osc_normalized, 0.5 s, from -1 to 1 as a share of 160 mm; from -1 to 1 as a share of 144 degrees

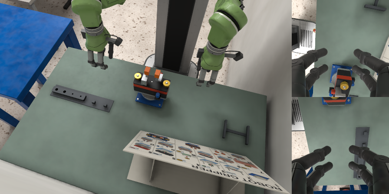R 504 -197 989, 0 0 -100, 100 0 0, 33, tips 18 -25 147, 18 24 146, -18 24 146, -18 -24 146. L 459 184 980, 0 0 -100, 99 15 0, 49, tips 18 33 147, 18 -33 147, -18 -33 147, -18 32 147. Base. Camera 933 111 1603, -46 -15 -88, -30 95 -1

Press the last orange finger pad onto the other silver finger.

done
